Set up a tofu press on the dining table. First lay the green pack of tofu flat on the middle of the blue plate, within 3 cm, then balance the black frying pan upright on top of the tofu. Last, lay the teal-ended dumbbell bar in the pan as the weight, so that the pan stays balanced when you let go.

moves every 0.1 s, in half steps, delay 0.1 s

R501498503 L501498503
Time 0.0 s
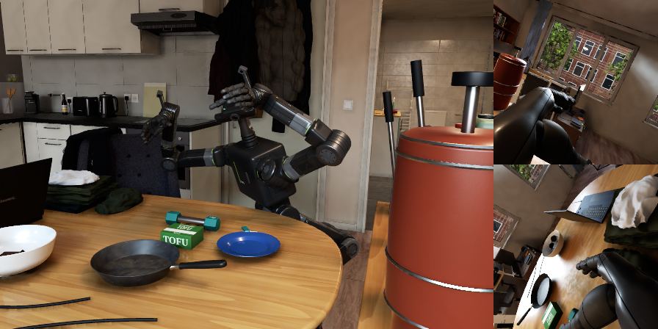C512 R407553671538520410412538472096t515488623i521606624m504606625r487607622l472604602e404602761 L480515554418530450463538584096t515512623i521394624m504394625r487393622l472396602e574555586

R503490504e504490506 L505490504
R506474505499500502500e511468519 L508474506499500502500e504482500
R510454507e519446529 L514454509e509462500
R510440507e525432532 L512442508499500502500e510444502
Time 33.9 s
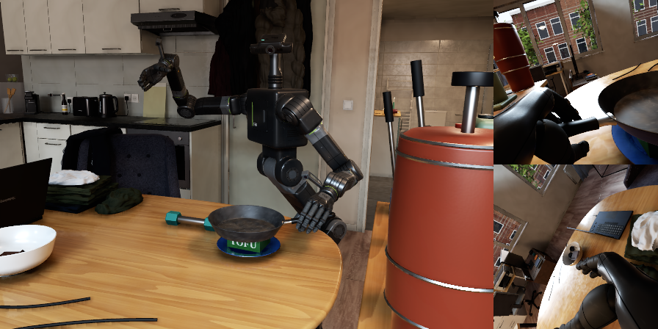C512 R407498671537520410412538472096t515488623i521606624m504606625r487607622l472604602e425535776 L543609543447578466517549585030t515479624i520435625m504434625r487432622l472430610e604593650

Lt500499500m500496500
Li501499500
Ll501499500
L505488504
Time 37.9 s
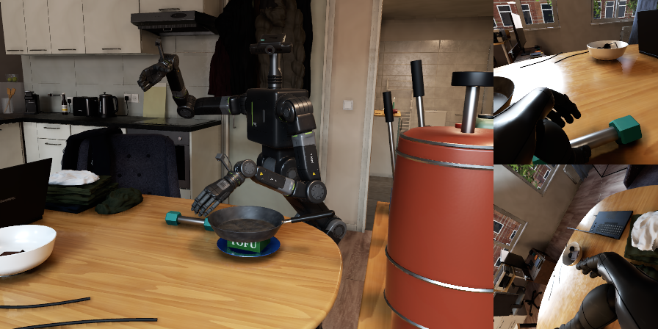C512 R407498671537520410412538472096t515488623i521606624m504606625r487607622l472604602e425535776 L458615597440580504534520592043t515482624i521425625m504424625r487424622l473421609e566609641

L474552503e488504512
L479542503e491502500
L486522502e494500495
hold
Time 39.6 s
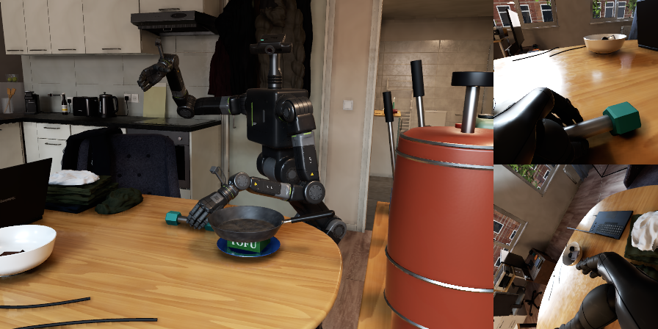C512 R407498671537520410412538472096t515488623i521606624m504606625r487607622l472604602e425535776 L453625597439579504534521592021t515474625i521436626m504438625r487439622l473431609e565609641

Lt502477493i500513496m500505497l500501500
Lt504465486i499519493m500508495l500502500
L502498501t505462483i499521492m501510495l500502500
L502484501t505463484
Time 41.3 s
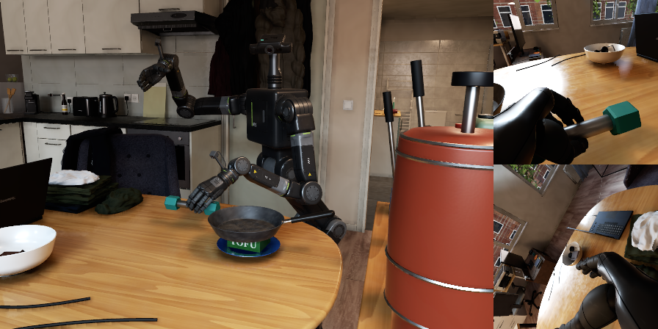C512 R406498671537520410412538472096t515488623i521606624m504606625r487607622l472604602e425535776 L453610597439579504534521592018t515471624i523437625m505439625r487444622l473433609e561609637

hold
L506492501
hold
hold
hold
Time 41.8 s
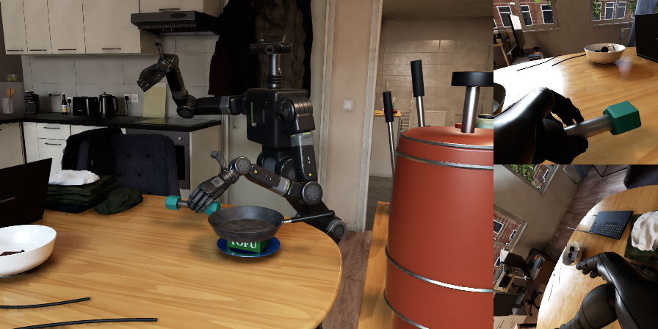C512 R407498671537520410412538472096t515488623i521606624m504606625r487607622l472604602e425535776 L454610597439579504534521592018t515471624i523437625m505439625r487444622l473433609e562609637

L508468497e498496481
L513440491t507463483i497521492m500509496e493492468
L523410480e488488455
L533402472500498500500e487486447
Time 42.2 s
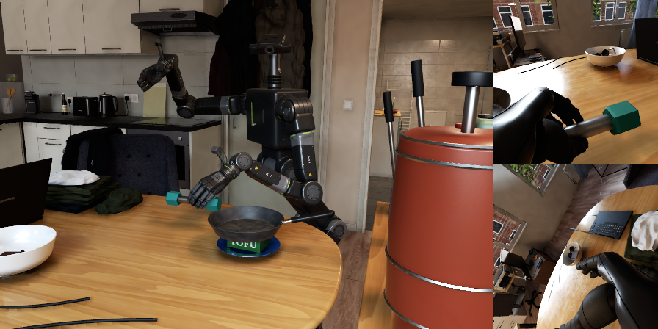C512 R406498671537520410412538472096t515488623i521606624m504606625r487607622l472604602e425535776 L455604596439579504534521592018t515471624i521437625m504439625r487444622l473434609e561609635

L550414455500496500500e504482444
L564436440500494500500e526480450
L576464428501492498500e550478464
L580482425501490498500t505465484i500523491l500502500e562478476
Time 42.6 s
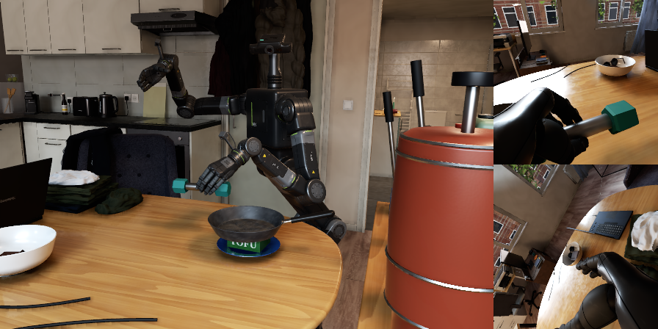C512 R406498671537520410412538472096t515488623i521606624m504606625r487607622l472604602e425535776 L465590586439579502531521593018t516470624i520436626m504439625r487444622l473434609e562605625

L582492424501490498500e567478485
L581496423500490500500e564480491
L581494423500490500500e561480493
L581496423500490500500e555478495
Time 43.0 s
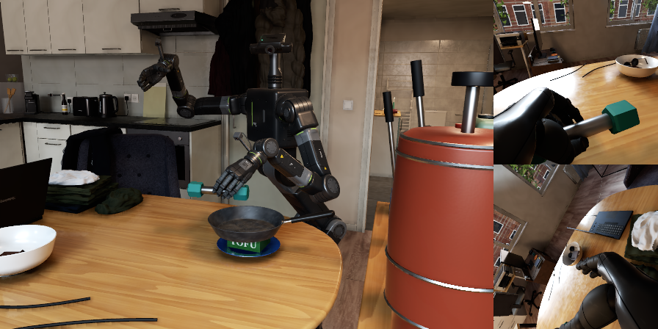C512 R407498671537520410412538472096t515488623i521606624m504606625r487607622l472604602e425535776 L480590571440580499525520595018t516471624i522436626m504439625r487444622l473435609e574601622

L580498425501490498500e550478497
L575504429501490498500e544482501
L563510441498492499500e535486505
L550520455498494499500t504465484m500509496l500502499e528492511
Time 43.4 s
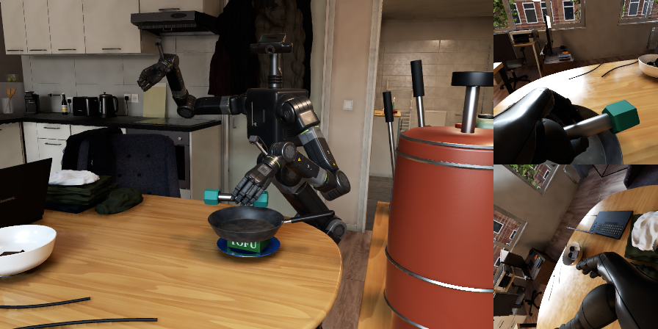C512 R407498671537520410412538472096t515488623i521606624m504606625r487607622l472604602e425535776 L495591556440580496519519596018t516471624i522436626m504439625r487444622l473435609e584597622

L533528473e520498514
L521528483
L512516493
hold
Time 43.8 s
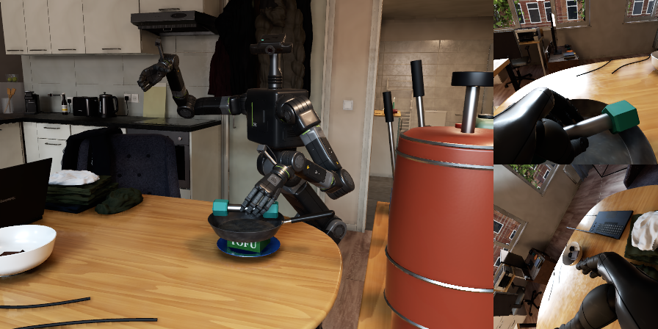C512 R407498671537520410412538472096t515488623i521606624m504606625r487607622l472604602e425535776 L501598550441580495518519597018t516471624i522436626m504439625r487444622l473436609e588596624

L501494503
hold
hold
hold
hold
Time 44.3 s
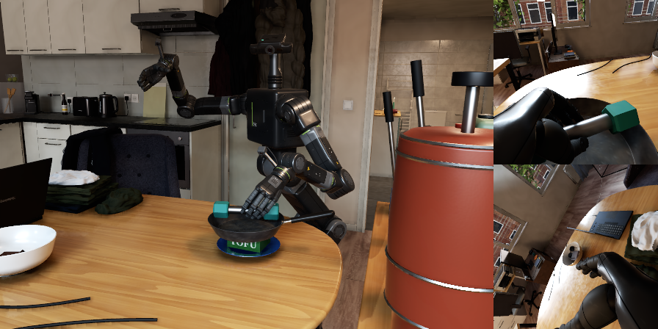C512 R407498671537520410412538472096t515488623i521606624m504606625r487607622l472604602e425535776 L502599550441580495518519597018t516471624i522436626m504439625r487444622l473436609e589596625

L501490503
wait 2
L500494504
L500498504502500501500
L500502504
L501504503
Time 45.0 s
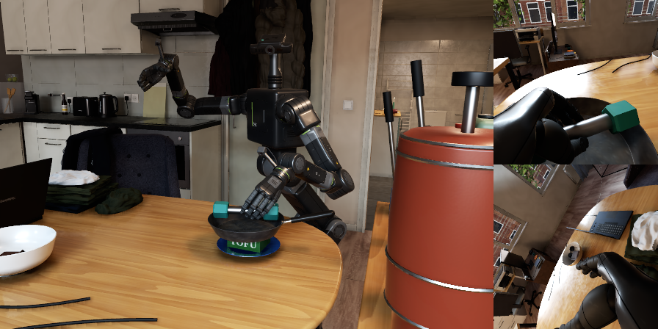C512 R407498671537520410412538472096t515488623i521606624m504606625r487607622l472604602e425535776 L501599550440580495518519597018t516471624i522436626m504439625r487444622l473436609e588596625

L501504503501500498500
L501502503503500499500
L499502502t503465484i498524490l500500501
L499502502
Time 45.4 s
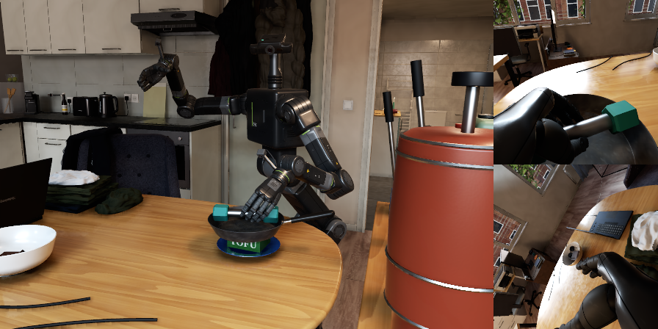C512 R407498671537520410412538472096t515488623i521606624m504606625r487607622l472604602e425535776 L501601550441581496518517597018t516471624i522436626m504439625r487444622l473436609e588597625

L501504503
L501504503
L503504504m501508497l500503499
L501502503
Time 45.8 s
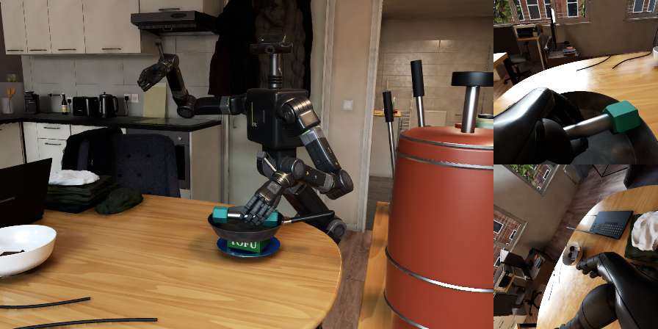C512 R407498671537520410412538472096t515488623i521606624m504606625r487607622l472604602e425535776 L501604550441580497518517597018t516471624i523437626m504440625r487443622l474435610e588597626

L501502503500500500500
L501502503
L501502503
L501504503
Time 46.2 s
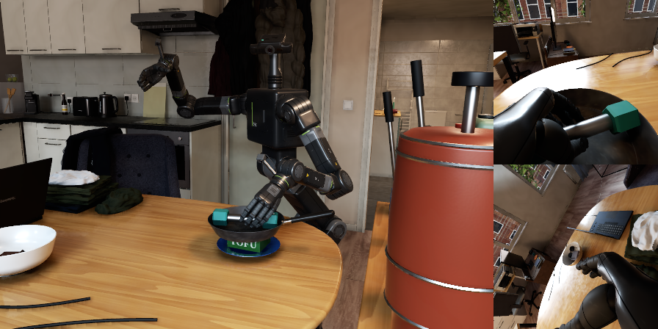C512 R407498671537520410412538472096t515488623i521606624m504606625r487607622l472604602e425535776 L501606550441580497518517597018t516471624i523437626m504440625r487443622l474436609e588598627

L501504503
L501504503
L501506503
L501492503
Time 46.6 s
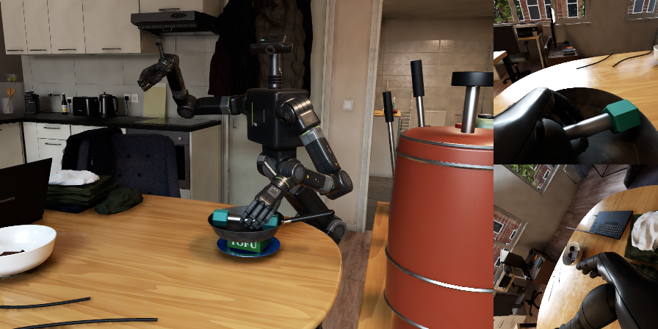C512 R407498671537520410412538472096t515488623i521606624m504606625r487607622l472604602e425535776 L501607550440580496518517597017t516471624i524437626m504440625r487443622l474436609e588598628

hold
hold
hold
hold
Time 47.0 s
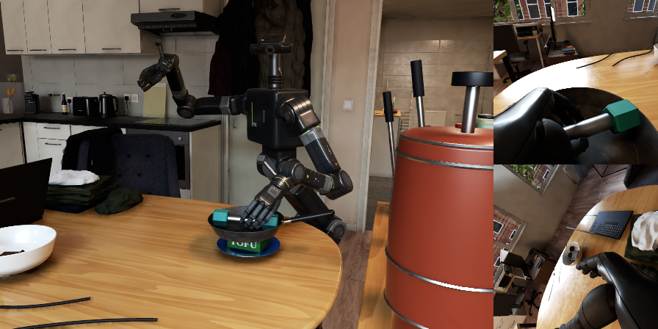C512 R407498671537520410412538472096t515488623i521606624m504606625r487607622l472604602e425535776 L501607550441580497518517597018t516471624i524437626m504440625r487443622l474436609e588598627

hold
L499498502t502479493i497514495m500505498l500501500
Lt500498500i500501500m500501500l500501500
Lt500501500i501499500m500499500r500499500l500499500
Lt500501500i501498500m500498500r500498500l500498500
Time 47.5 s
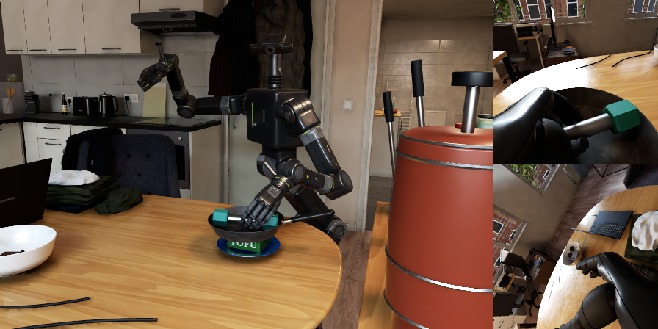C512 R407498671537520410412538472096t515488623i521606624m504606625r487607622l472604602e425535776 L501606550440580497518517597019t516472624i522436626m504439626r487443622l474436609e588598627

Lt500501500i500498500m500498500r500497500l500497500
Lt500502500i500498500m500497500r500497500l500497500
Lt500506500i500493500m500491500r500493500l500494500
L499498502t500509500i499489500m500487500r500488500l500494500
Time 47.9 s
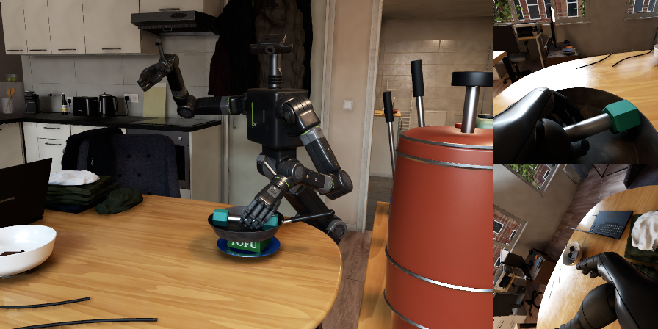C512 R407498671537520410412538472096t515488623i521606624m504606625r487607622l472604602e425535776 L501606550441580497518517597024t515474625i524433626m504437626r487441622l474433609e588598627

Li498491500l499490500
Lt500504500i498496500r500489500
hold
hold
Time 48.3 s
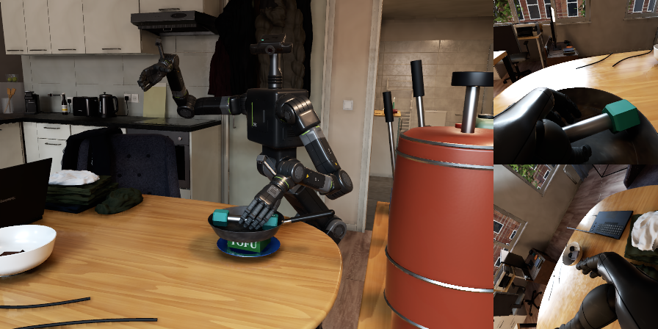C512 R407498671537520410412538472096t515488623i521606624m504606625r487607622l472604602e425535776 L501606550441580497518517597044t515482625i522423626m504424626r487428622l473423609e588598627

L505488503
L517466501t500499500
L528440502
L534418503
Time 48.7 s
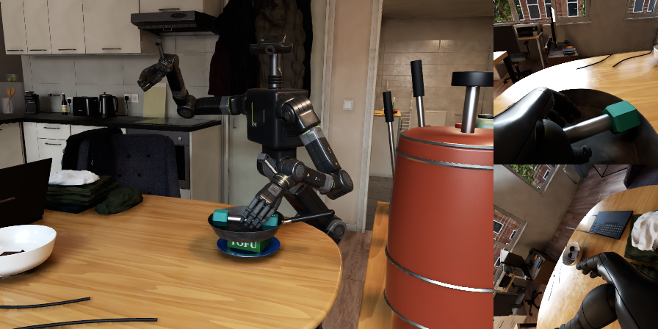C512 R407498671537520410412538472096t515488623i521606624m504606625r487607622l472604602e425535776 L502604550441580497517517597044t515483625i522424626m504424626r487424622l473422609e589597627

L541406502
L554398499
L563398497
L571400496
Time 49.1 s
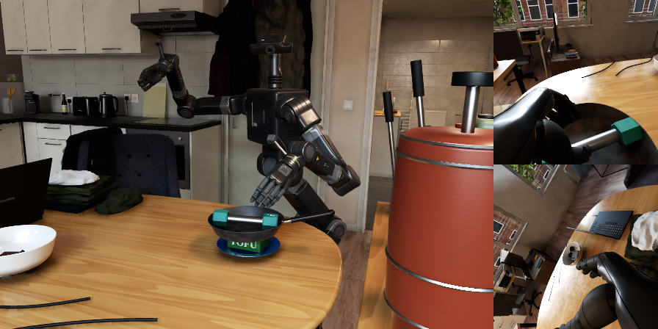C512 R407498671537520410412538472096t515488623i521606624m504606625r487607622l472604602e425535776 L511587550441580496517517597043t515482625i522424626m504424626r487424622l473422609e594591622

L569408495
L557428496
L538450498
L516474499
